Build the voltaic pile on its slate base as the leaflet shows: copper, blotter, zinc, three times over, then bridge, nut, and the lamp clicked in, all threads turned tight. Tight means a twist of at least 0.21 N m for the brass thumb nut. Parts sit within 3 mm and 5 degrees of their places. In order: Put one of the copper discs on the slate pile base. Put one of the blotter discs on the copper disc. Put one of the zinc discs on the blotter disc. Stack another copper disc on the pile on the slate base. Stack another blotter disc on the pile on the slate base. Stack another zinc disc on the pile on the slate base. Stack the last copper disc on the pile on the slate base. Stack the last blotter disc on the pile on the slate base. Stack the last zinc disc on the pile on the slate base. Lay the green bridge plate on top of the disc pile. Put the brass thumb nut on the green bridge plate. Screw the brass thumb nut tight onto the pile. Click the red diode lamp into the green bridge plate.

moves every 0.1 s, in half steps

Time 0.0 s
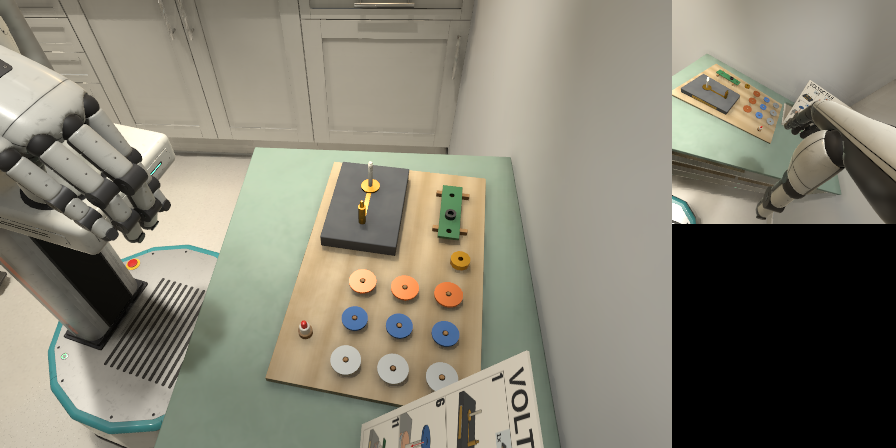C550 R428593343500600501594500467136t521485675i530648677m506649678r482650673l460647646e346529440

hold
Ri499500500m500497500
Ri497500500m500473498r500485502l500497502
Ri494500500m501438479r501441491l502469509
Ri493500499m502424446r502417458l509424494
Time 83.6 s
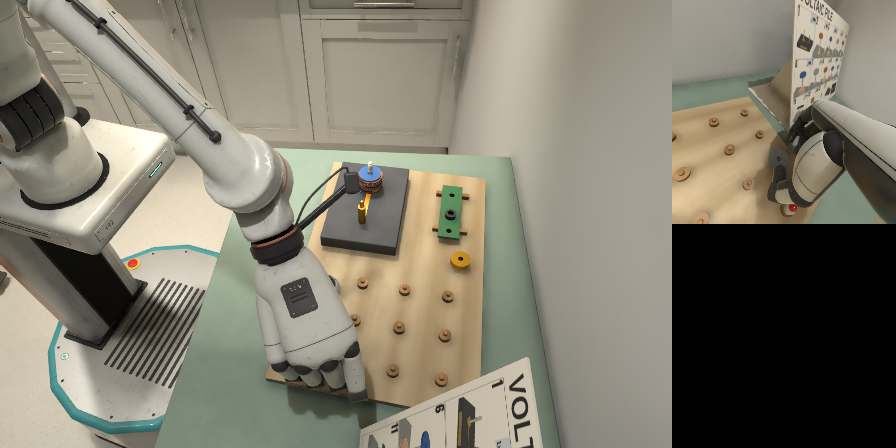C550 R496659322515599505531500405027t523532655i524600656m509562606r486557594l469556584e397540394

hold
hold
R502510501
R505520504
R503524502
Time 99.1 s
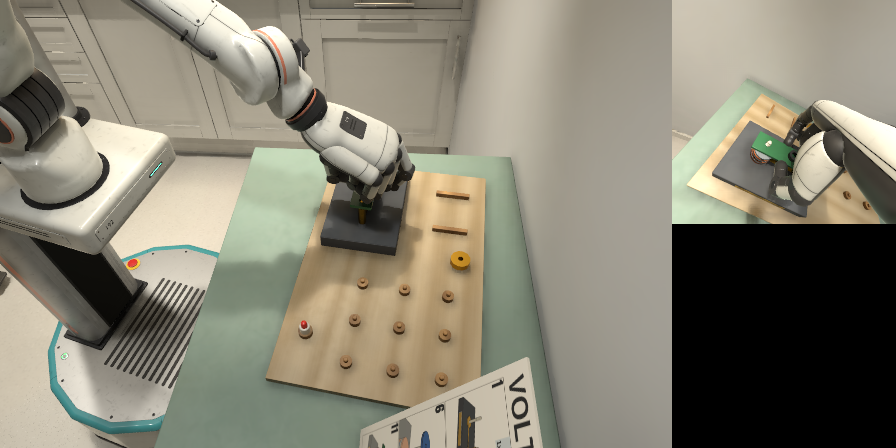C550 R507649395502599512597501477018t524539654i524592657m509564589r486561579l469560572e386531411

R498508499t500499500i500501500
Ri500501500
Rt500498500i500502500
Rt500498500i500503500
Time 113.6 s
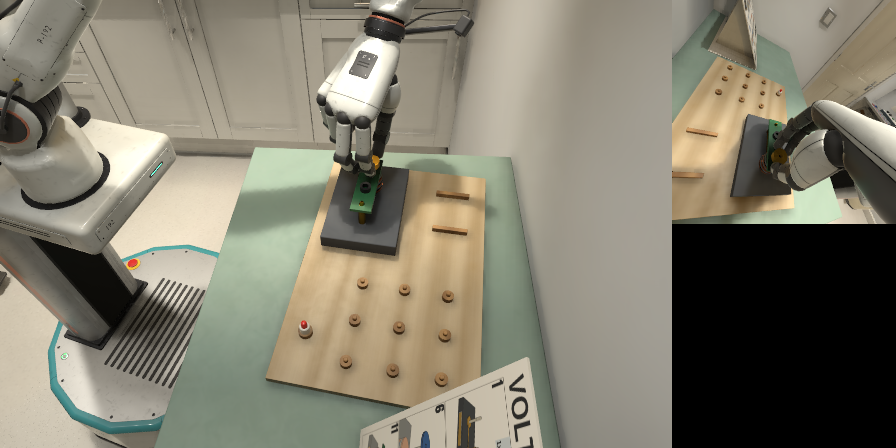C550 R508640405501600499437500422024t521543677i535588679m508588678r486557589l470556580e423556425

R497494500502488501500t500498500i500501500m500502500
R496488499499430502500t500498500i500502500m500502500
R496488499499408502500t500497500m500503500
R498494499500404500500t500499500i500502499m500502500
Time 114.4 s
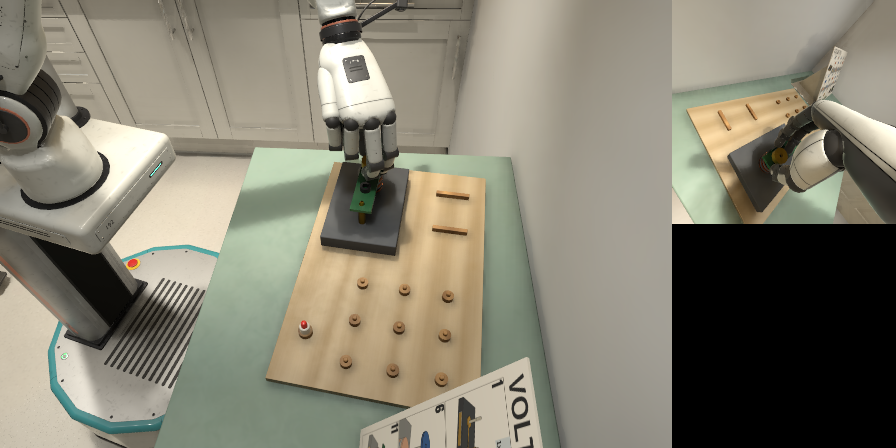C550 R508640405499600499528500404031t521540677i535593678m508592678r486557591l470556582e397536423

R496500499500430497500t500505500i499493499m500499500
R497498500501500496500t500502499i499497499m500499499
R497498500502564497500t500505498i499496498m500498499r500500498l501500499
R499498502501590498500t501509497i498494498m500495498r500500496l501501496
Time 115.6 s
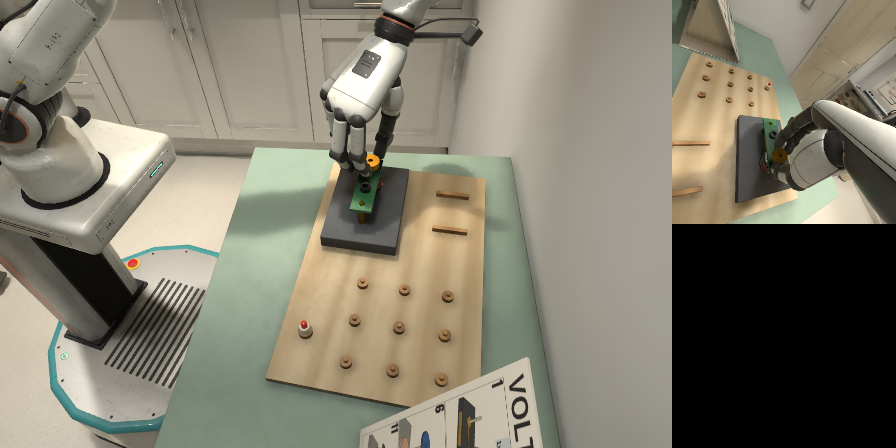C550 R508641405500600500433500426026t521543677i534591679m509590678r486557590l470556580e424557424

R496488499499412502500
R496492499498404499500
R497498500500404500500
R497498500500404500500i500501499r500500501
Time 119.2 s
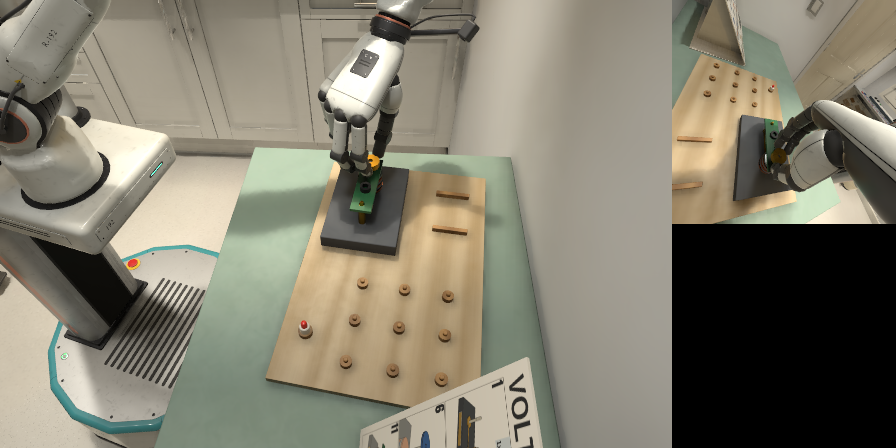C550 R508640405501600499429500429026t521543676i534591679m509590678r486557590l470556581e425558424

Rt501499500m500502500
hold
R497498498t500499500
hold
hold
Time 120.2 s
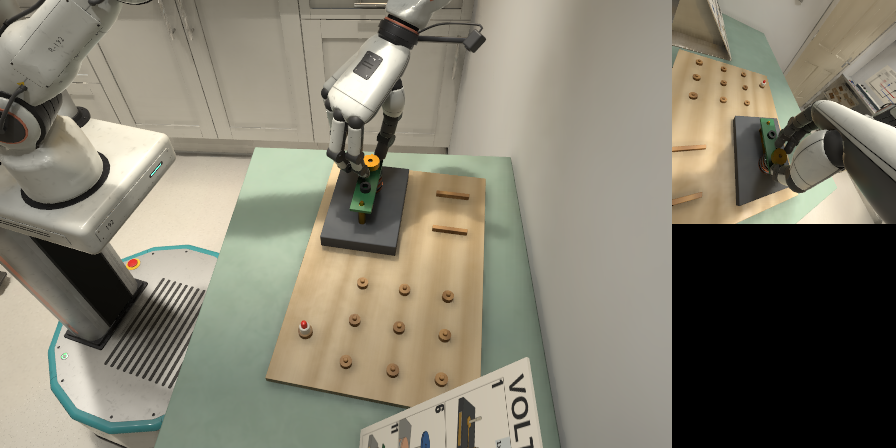C550 R508641404500600500425500434030t521541676i534592679m509592678r486557590l470556581e427561423

R500492497500462500500
R502488497498426499500t501501499
R500486500498408499500
R497490500498406499500t500501500
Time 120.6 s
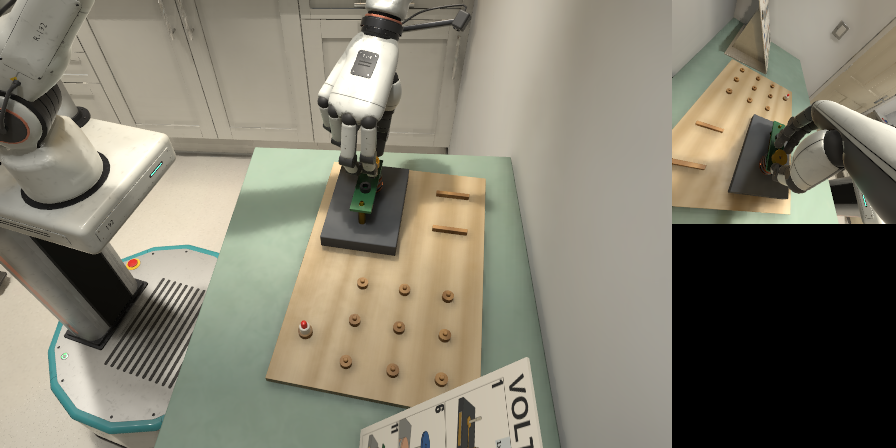C550 R509639404499600500462500408029t522541676i534592679m509592678r486557590l470556581e417550425

R494496501498406499500i500501499m500501500r500500501l500500501
R494500501498408499500
R494502501498406499500t500498501i499494500m500496501r500500504l501500503
R493502500501406498500i499496500m500496500
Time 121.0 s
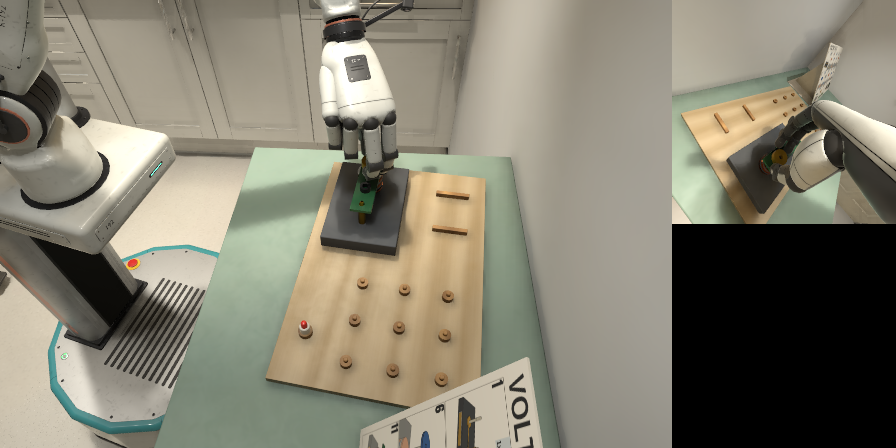C550 R508640404499600499522500403030t522541676i534592678m509592678r486557591l469556582e398537423

R490500500501414498500t500498500i500495500m500495500
R494498501501480496500t500504499i500499499m500499499
R500498500501552496500t500508499i499497499m500498499r500501497l500500498
R502500501500586497500t501511498i499495498m499497498r500500496l500500496
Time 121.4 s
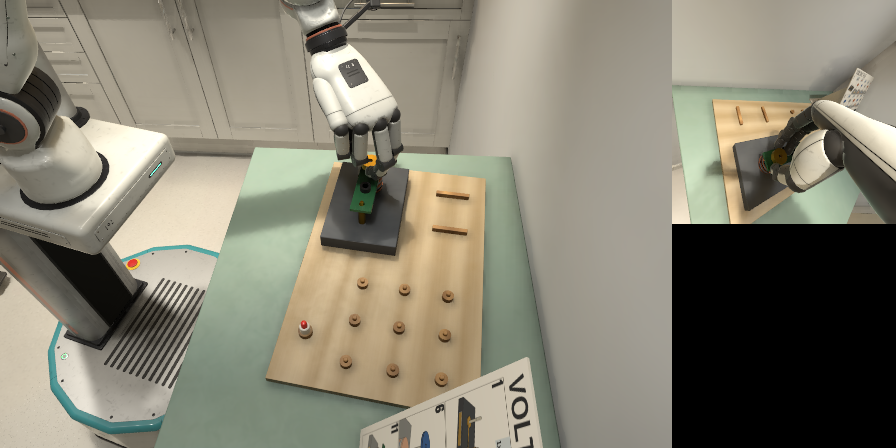C550 R508640404500600500554500416026t522541676i534589678m509589678r486557594l470556584e393534422

R501498498501594498500i499495499m499496498r500500496l501501496
R501498498500594500500t502509498i499495499m500495498r500500496l501501496
R501498498500594500500r500500496l501501497
R501500498502594501500t501507498i500497499m500497499
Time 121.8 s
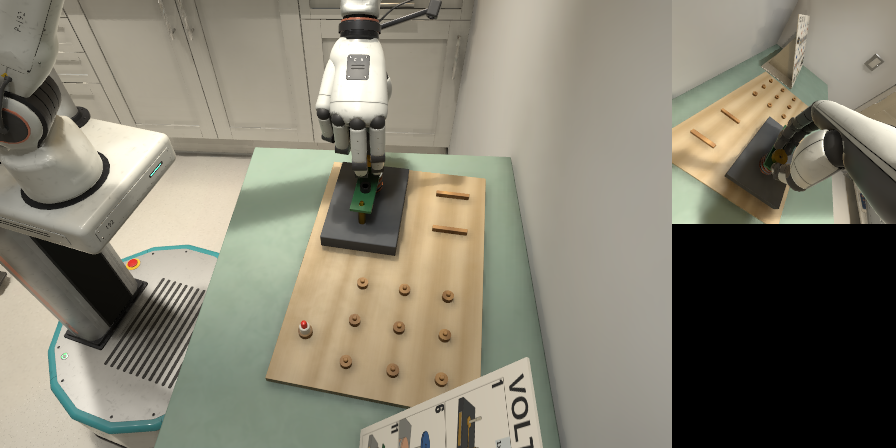C550 R508640404501600500479500402023t520543676i533588678m509588677r486557588l470557578e411545425

R500500497502592501500t501502500i500499500m500499500r500500501l500500501
R500500497502586501500t500499500i500501500m499500500r500500503l500499502
R501498498502546501500t501499500i500502500m500501500
R498494499502474501500t501498500i500502500m500502500
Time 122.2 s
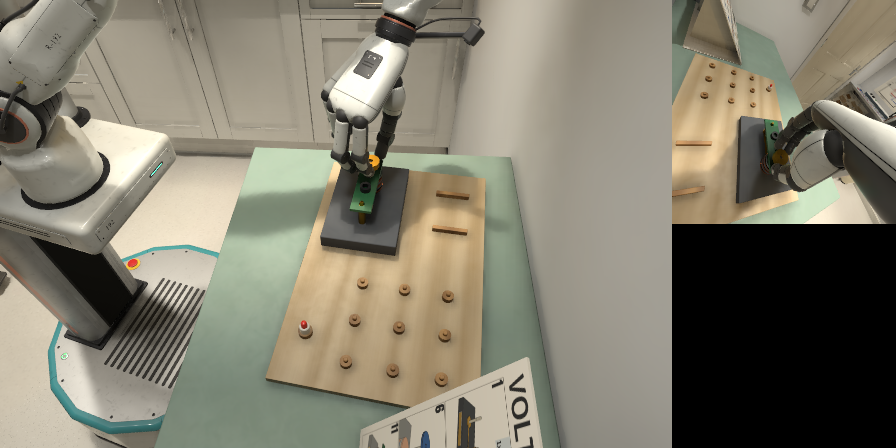C550 R509640404500600499431500428026t520542677i534589678m508590678r486557589l470556580e425559424

R494488501502426501500m500501499
R494488501500410500500
R496494499498406499500i500502500l500500501
R496498499498404499500m500501501r500500502l500500502
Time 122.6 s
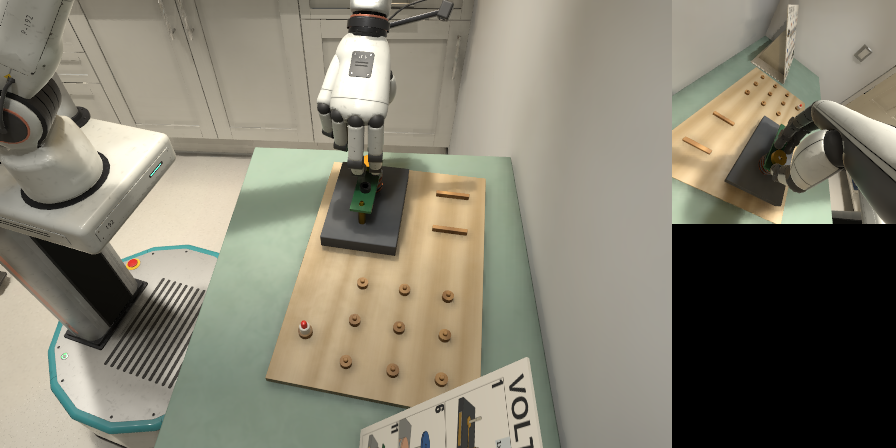C550 R508639404499600500485500401029t521540677i534591678m508591677r486557590l470556580e410544425

R494500501498406499500t501501500i500499500r500500504l500499505
R494502501500408497500t501506500i500495500m501496501
R493502500500408497500
R493500500500436497500t500501500i500496500m500494500
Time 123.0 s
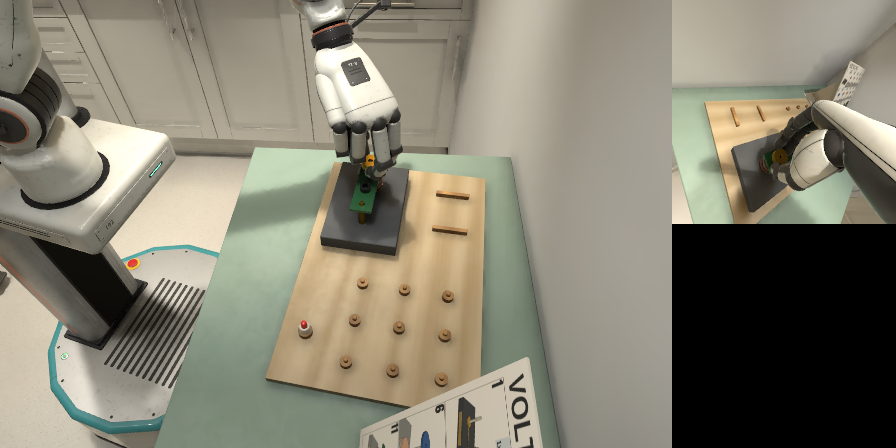C550 R508640404499600499553500415025t522543677i534589678m509589679r486557594l469555585e392534422

R496498499501508496500t500503499i499498499m500499499l501500499
R501498498502570497500t500507498i499495498m500498498r500501497l501501497
R503500500501592498500t500511497i499494498m500497498r500500496l501501496
R501498498500594500500t502510497r500500496l501501496
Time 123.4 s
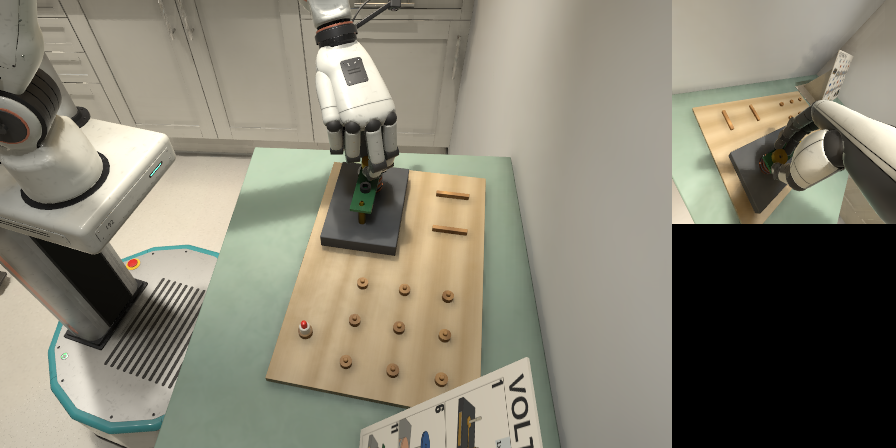C550 R508640404500600500525500403023t520544677i534588678m509589678r486557591l470556582e399537424

R501498498500598500500t503510498m499495499r500500496l501501496
R500498497500596500500m499495498r500500496l501501497
R500498497502594501500t502506499i499497499m500498499r500500499l500500499
R501500496502586501500t500501500i500499500m501500500r500500502l500499502
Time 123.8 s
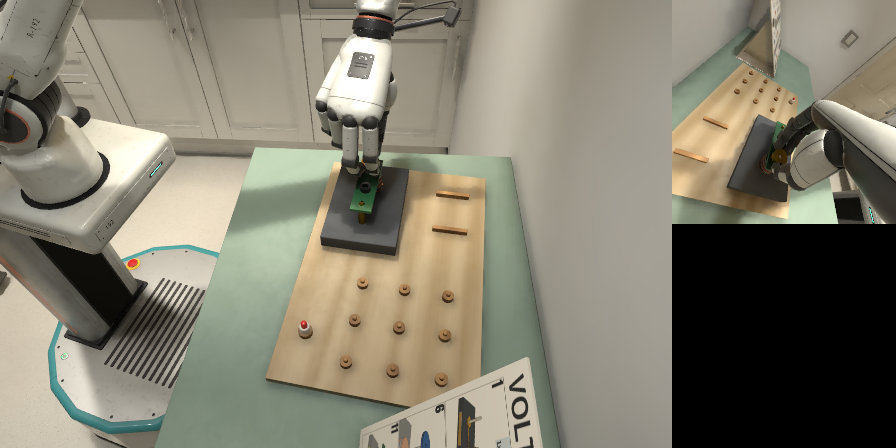C550 R508640404501600499455500410023t520544677i534588678m509589678r487557587l470557578e418551425

R501500496502576501500t500499500i500501500m501501500
R500494497502518501500t500499500i500502500m500502500r500500502
R498490499502452501500t501498500i500503500m500502500
R493488503500416500500m500501499
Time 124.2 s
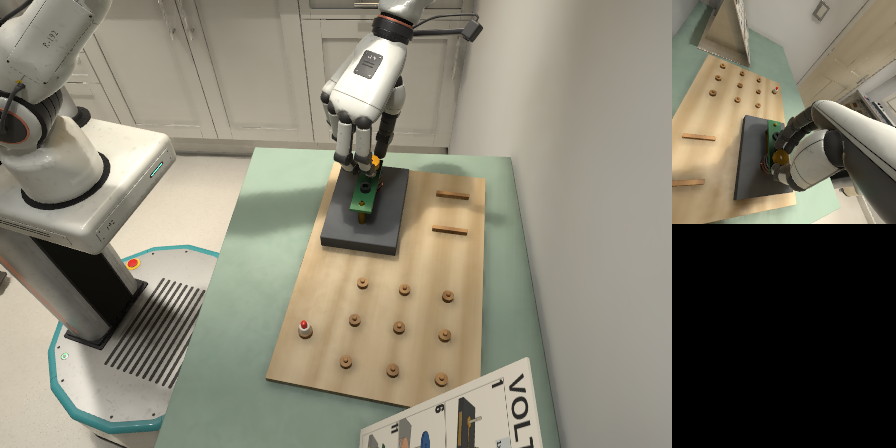C550 R509640404500600500444500417028t520542677i534590678m509592678r487557589l470556581e422555425

R494492501500408500500m500501499
R496496499498408499500i500502500r500500501l500500501
R496500499498406499500r499500502l500500502
R494502501498406499500t501504500i500496500m500498500r499500504l500499504
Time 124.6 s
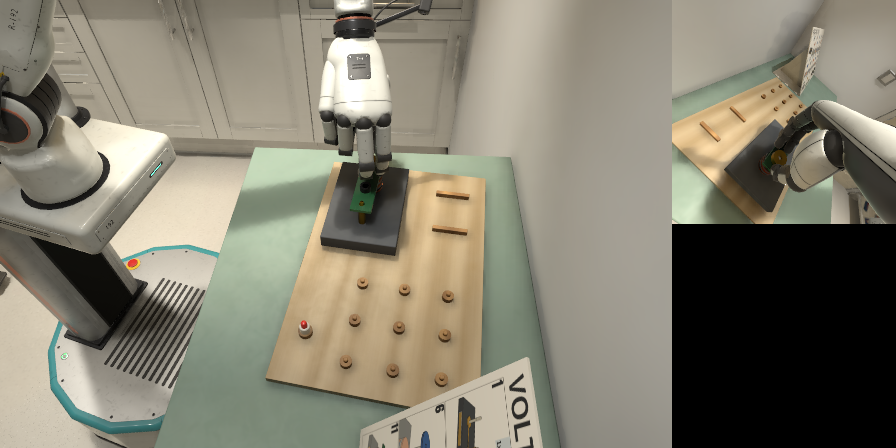C550 R508640404499600500511500401031t520540677i534592678m509593678r486557590l470556582e403539424

R494502501500408497500t501506500m500496501
R493500500500410497500t501501500i500494500
R493498500500464497500i499499500m500495500
R497498498502538497500t500505499i499497499m500498499
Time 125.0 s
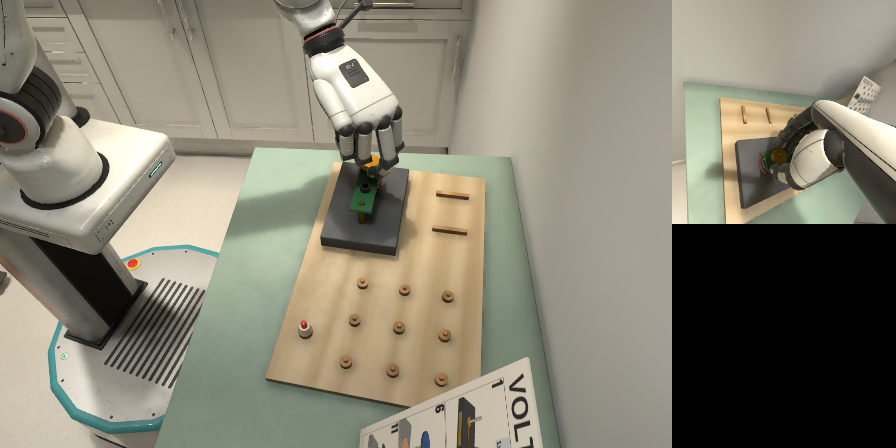C550 R508640404499600499562500421026t521542677i535589679m509590679r486557594l470555585e390533421

R501500498502582497500t500509498i499495498m500498498r500501497l501501497
R501498498501594498500t501512497i499493498m499496497r500500496l501501496
R501498498500594500500t502512497i499495499r500500496
R501498498499596502500r500500496l501501496
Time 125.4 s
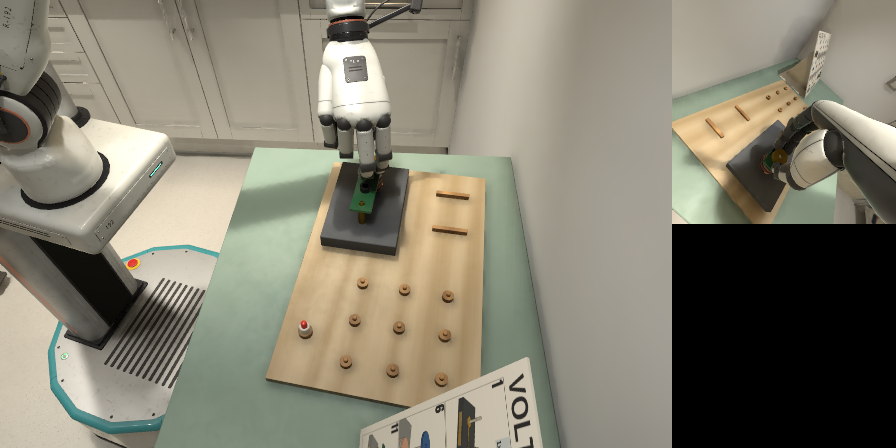C550 R508640404501600500500500400023t520544677i534588678m509589677r486557590l470556581e405541425

R500498497499596502500t502510498m500497499
R501500496502592501500t501504499i500498499m500499499r500500499l501500500
R501500496503588500500t500499500i500500499m500501500r500500503l500499502
R500498497502558501500t500499500i500501500
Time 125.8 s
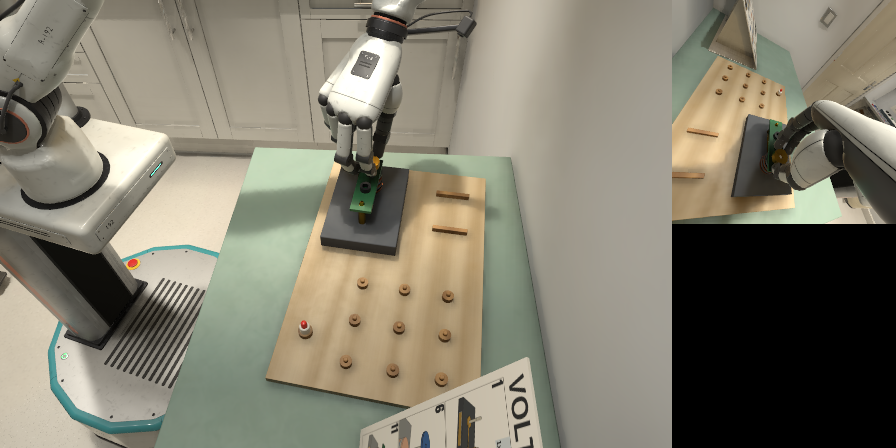C550 R509640404501600499437500422025t519543677i534588678m509590677r486557588l470556580e423556424

R497494498500490503500t501498500i500502500m500501500
R496490499502434501500t501498500i500503500m500502500
R494488501500412500500t500498500
R496492499498406499500i500502500m500501500l500500501
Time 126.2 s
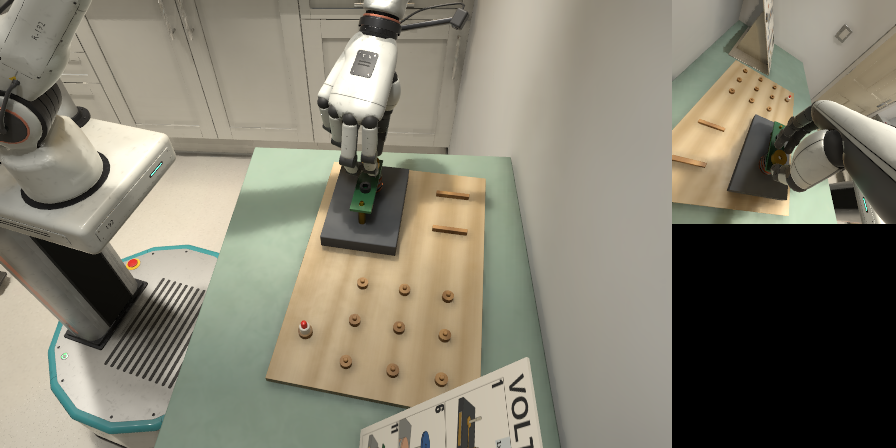C550 R508639404499600500465500406030t520541677i534591678m509592678r486557590l470556581e416549425

R497498500498406499500t500499500i500502500r500500501
R494500501500408497500t501500500i500501500r500500502l500500502
R494502501500406497500t501507500i500495500m500496500r500500503l501500503
R493502500500408497500t501506500i500495500
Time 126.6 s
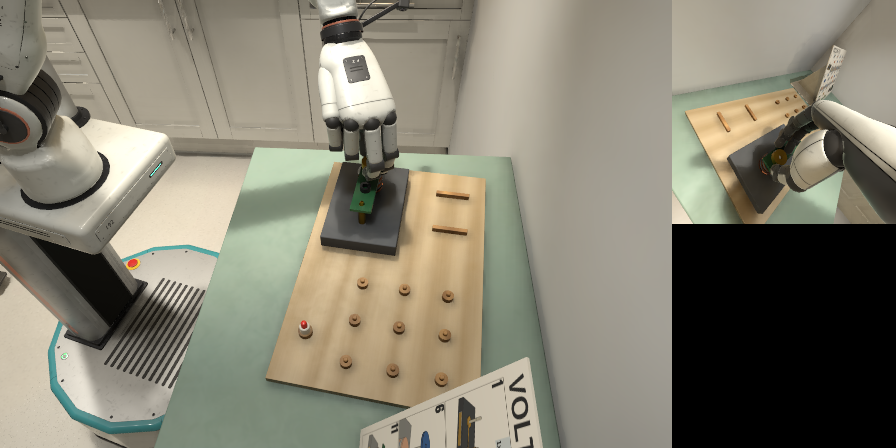C550 R508640404499600500535500406029t520541677i534592678m509592678r486557592l470556583e397536423

R493500500501426498500t501501500i500495500m500496500
R494498498501492498500t500502499i499499500m501500500
R500498497501560496500t500506498i499497499m500499499r500500499l500500499
R503500500500590497500t500510498i499495499m500497499r500501496l500500497
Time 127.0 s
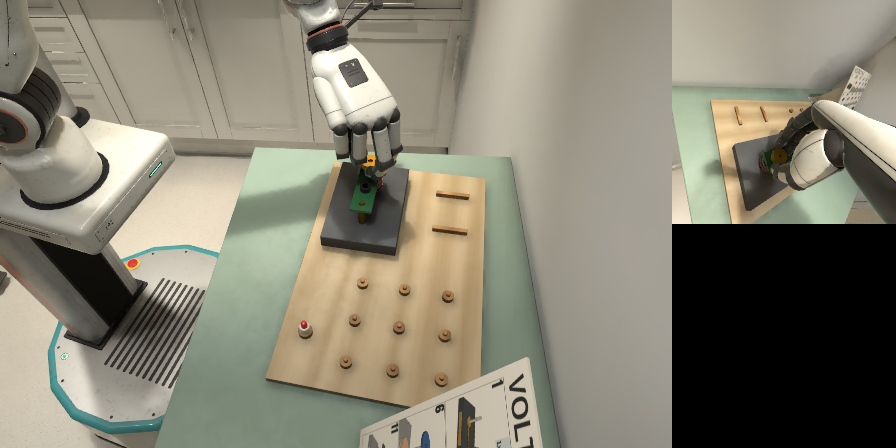C550 R508640404499600500552500414025t521543677i534590679m509589678r486557594l470556584e394534422

R501498498500596500500t502512497i499494498m500495498r500500496l501500496
R501498498500596500500r500500496l501501496
R502500497500596500500r500500496l501501496
R502498497502592501500t502507498i499497499m500498499r500500498l500500498
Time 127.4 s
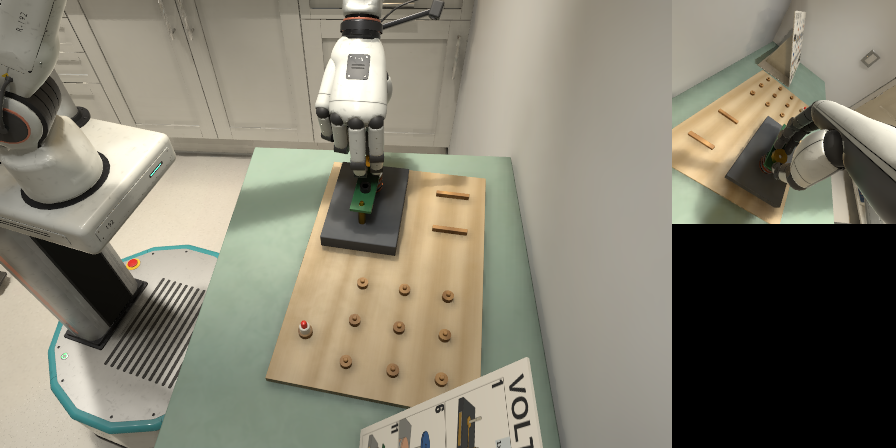C550 R508640404501600500484500401023t520544677i534588678m509589677r486557589l470556580e412546426

R501498496502590501500t501502500i500499500m500499500r500500501l500499501
R501500496502586501500t500499500i500501500m500501500r500500503
R500500497502558501500t501499500i500502500l500500502
R500502497502524501500t501498500i500502500m500501500
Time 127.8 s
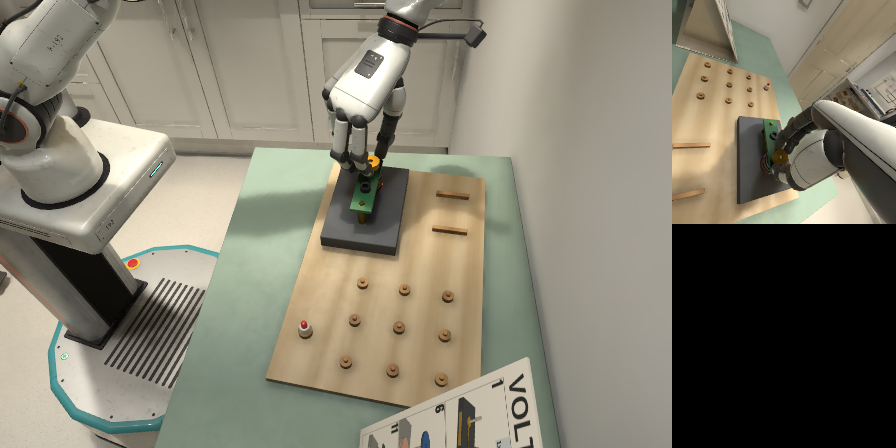C550 R509640404500600499426500433027t519542677i534590678m509591678r486557589l470556580e427561423

Rt501498500i500503500m500502500
Rt500498500
hold
R496494499500474500500t500499500i500501500r500500501l501500501
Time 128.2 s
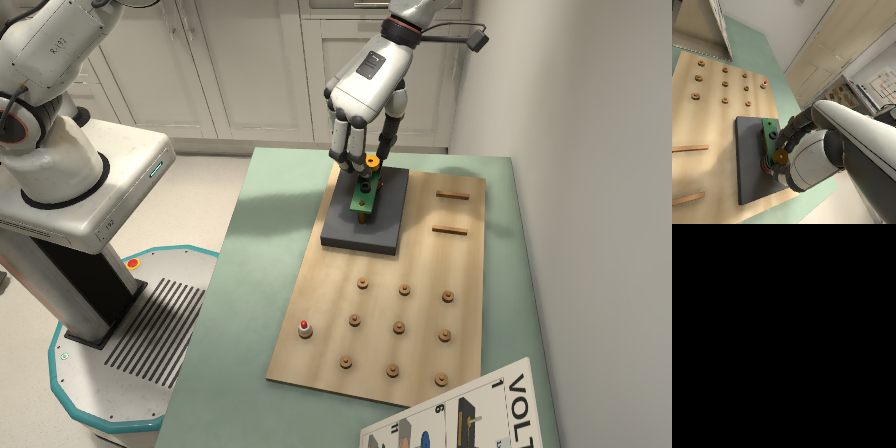C550 R509641404499600500425499434031t520540677i534593678m509593678r486557590l470556581e428562423

R496490499500438500500t501500500m500499500r500500502l500500502
R496486502498416499500r500500503l500500502
R496490502498406499500t501500500l500500502
R494494501498408499500
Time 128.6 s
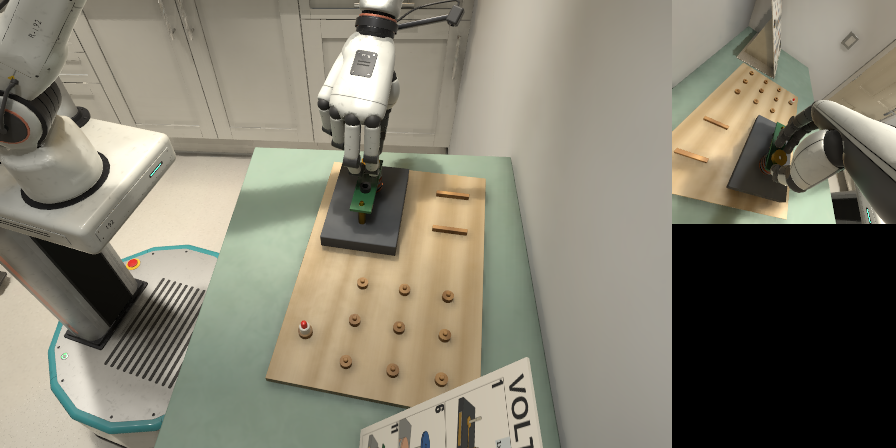C550 R509639404499600500472500404031t521540677i534593678m509592678r486557593l469556583e414547425

R494498501498406499500i500499500m500501500r499500501l501499501
R494500501501406498500t501502500i500498500m500498500
R494502501501408498500t501506500i500495500m500495500
R493502500500408497500i500495500
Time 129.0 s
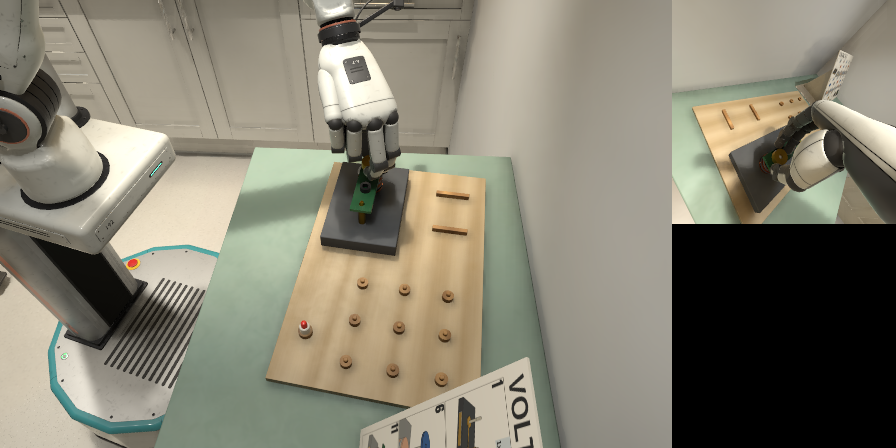C550 R508640404498600500541501409027t521542677i534591678m509590678r486557594l470555584e396535423

R492500501500450497500t500501500i500494500m499500500
R496498499501524496500t500503499i499499499m500498499
R501498498501576496500t500506498i499496498m500496498r500501497l500501498
R501498498501592498500t501510497i498495498m500494498r500500496l501501496
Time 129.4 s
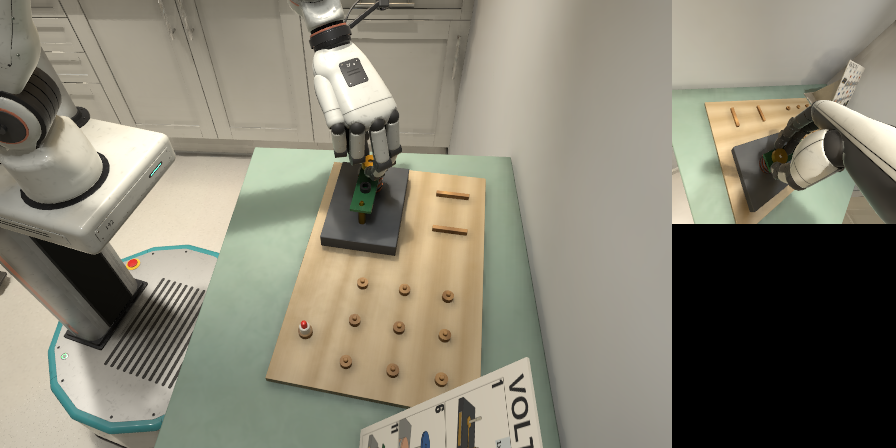C550 R508640404501600500537500407024t521543677i534589678m509590678r486557593l470555584e395535423

R500498500500594500500i499496499r500500496
R501498498499594502500i499496499r500500496l501501496
R501498498502594501500
R500498497502592501500t501504499i500498499m500498499r500500499l500500499
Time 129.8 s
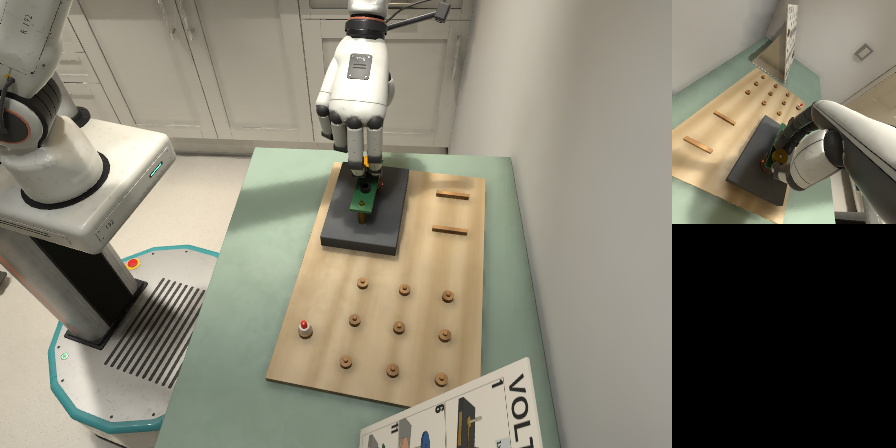C550 R508640404501600500469500405023t521544676i533589678m509589678r486557588l470557579e414547426

R500500497502590501500t500499500i500501500m500500499r500500502l500499502
R501498498502566501500t500499500m500501500
R498494499502500501500t500498500i500502500m500501500
R496490499502438501500i500502500m500501500
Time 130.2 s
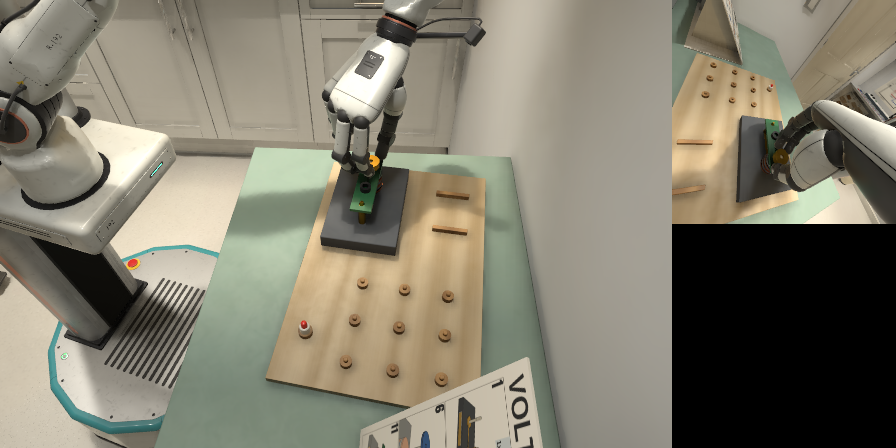C550 R509640404500600499431500427027t520543676i534590678m509592678r486557589l470556580e424557424

R494488501500412500500t500498500
R494492501498406499500
R496498502498406499500r500500502l501500501
R494500501498408499500t501500500i500501500r500500503l500500502
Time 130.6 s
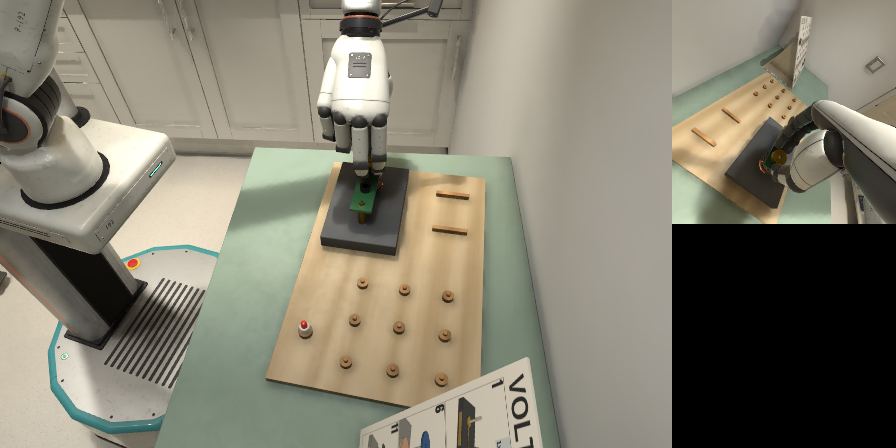C550 R508640404499600500498500400030t520541676i534592678m509592678r486557590l470556581e407542425

R494500501498406499500t501505500i500496500m500495500r500500504l500499504
R493500500501408498500
R493500500501420498500i500495500m500494500l501500502
R496500499501484496500t500501500i500499500m500499499
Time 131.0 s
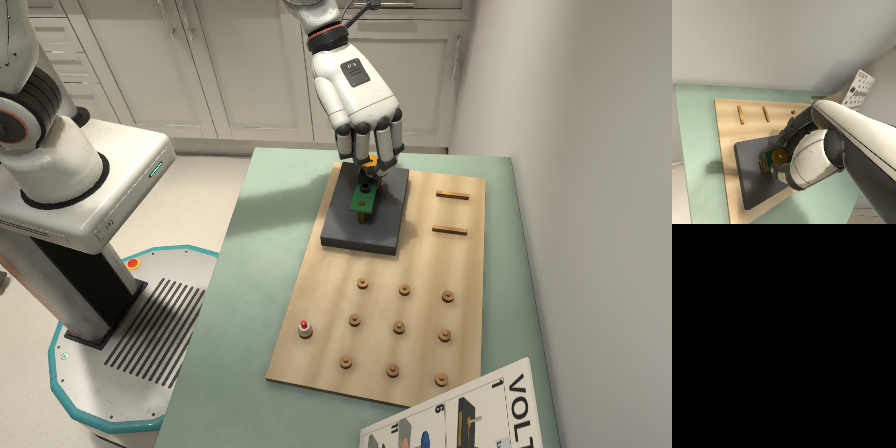C550 R508640404498600500561501420025t522543677i534590678m509589679r486557594l470555585e390533421

R500500500501556496500t500505499i499497499m500498499r500501498l501501498
R502500501501590498500t501509497i499496498m500496497r500500496l501500496
R500500500500594500500t501510497i499496498r500500496l501500496
R501498498500596500500i499495499m500494498r500500496l501501496
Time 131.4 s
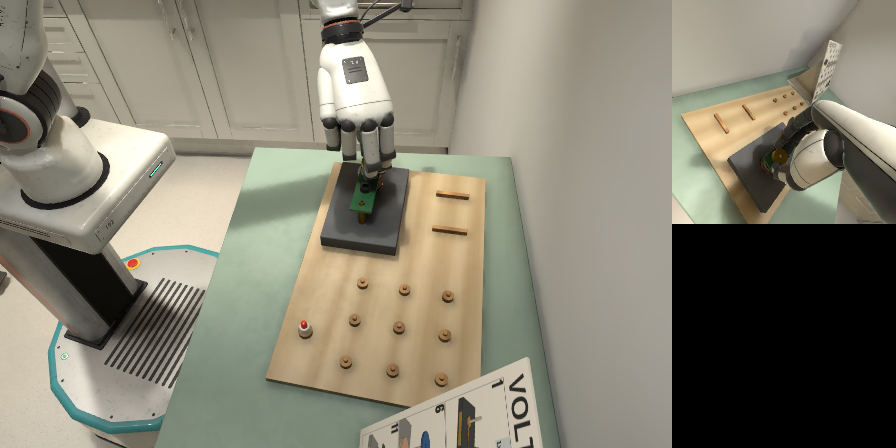C550 R508641405500600500512500401023t521544676i534589678m509589678r486557590l470556581e402539424

R501498498500596500500r500500496l501501496
R500498497502592501500t501507499i500497500m500496499r500500498l500500498
R500498497502592501500t501502499i500499499m500499499r500500501l500499501
R500500497502586501500t501500500i500501500m500501500r500500503l500499502
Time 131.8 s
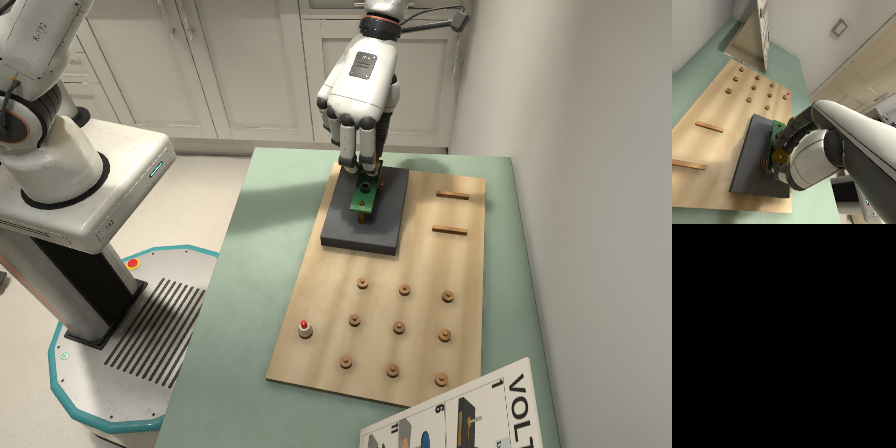C550 R508640404501600500446500416024t520544676i534588678m509590678r486557588l470556579e421553425

R500498500502536501500t501499500i500502500m500501500l500500502
R498492499502464501500t501498500i500502500m500501500
R494486501500420500500t500499500
R496490499500410500500m500500499
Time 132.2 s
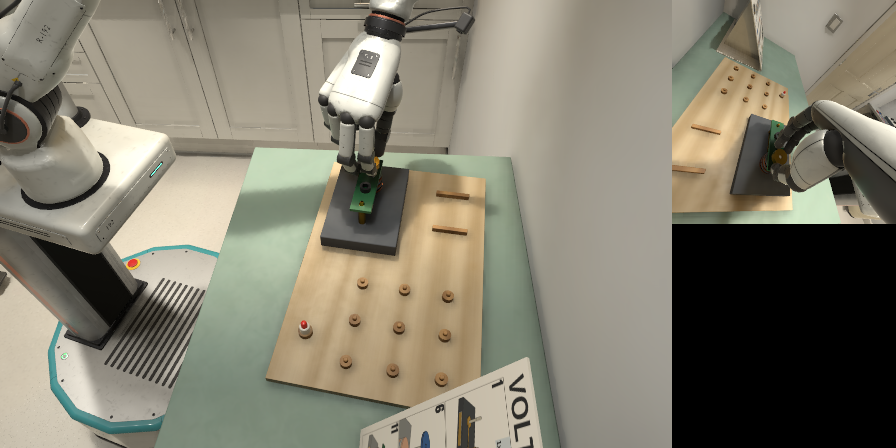C550 R509639404500600500456500410028t521542676i534591678m509592678r486557590l470556581e418551425

R496496499500406500500
R496500499498408499500l501500501
R494500501498408499500t501501500i500499500m500499500r499500504l500499504
R494502501498406499500t501505500i500495500m500496500
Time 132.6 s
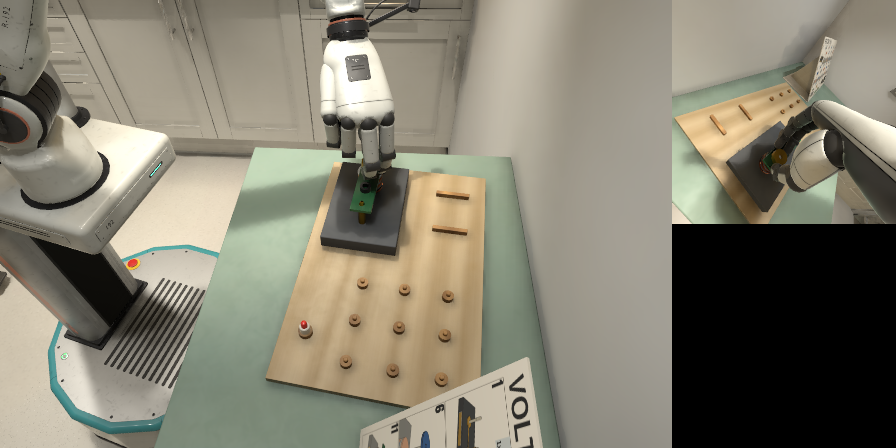C550 R508640405499600500515500401028t521542676i534591678m509592678r486557590l470556581e400538424

R493502500500406497500
R493500500501450496500t500499500i500499500m499500500
R496498499501526496500t500503499i499499499m500499499r500501499l501501499
R501498498501576498500t500506498i498496498m500497498r500501496l501501497
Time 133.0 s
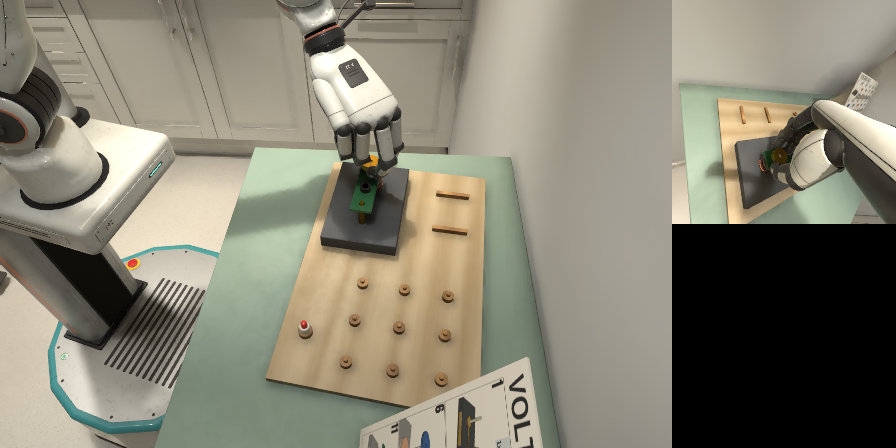C550 R508640405500600500553500415026t522543676i534590678m509591678r486557594l469555584e392533422

R503498500501594498500t501509497i499495498m500495498r500500496l501501496
R501500498500596500500t501509498r500500496l501501496
R500498497500596500500r500500496l501501496
R500498497500596500500
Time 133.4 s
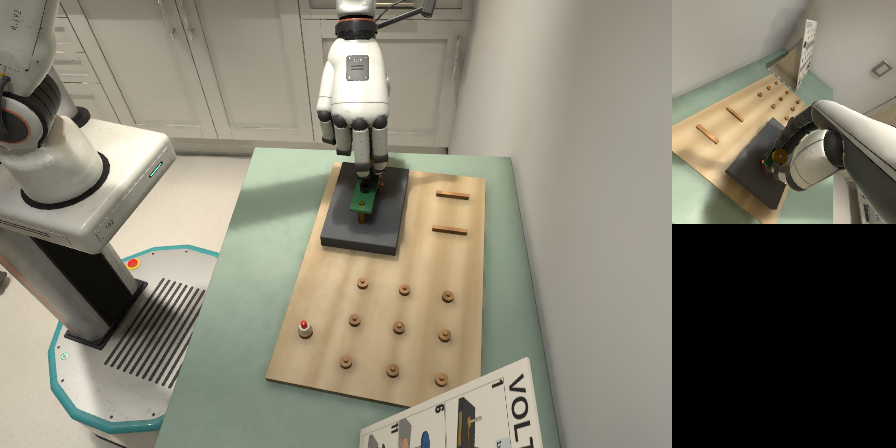C550 R508640405501600500486500401023t521544676i534589677m509590677r486557588l470557579e409544425

R500500497502594501500t501504499i499498500m500498500r500500499l501500500
R500500497502590501500t500500499i500501500m500501500r500500502l500499502
R500498497502568501500t500499500i500501500
R498494499502500501500t500499500i500501500m500501500r500500502
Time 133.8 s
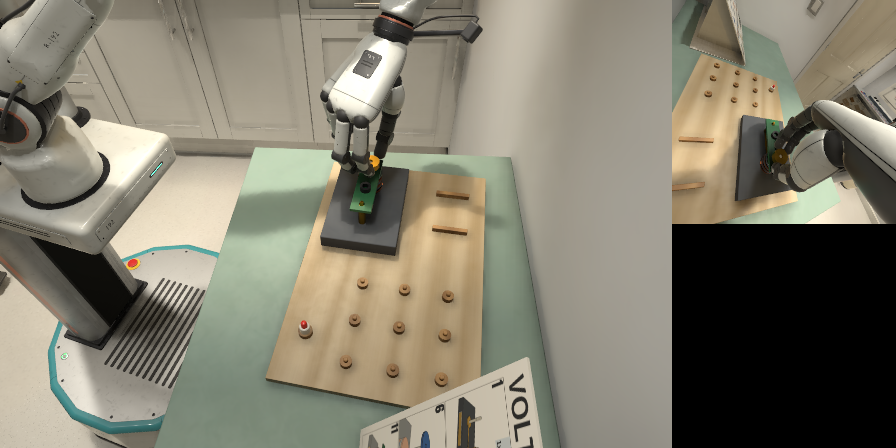C550 R509640404500600499431500428026t520543676i534590678m509592678r486557589l470556580e425559424

R496490499500438503500i500501500
R494490501499412502500
R496494499498408499500
R496498499500408497500t500499500r500500501l500500501
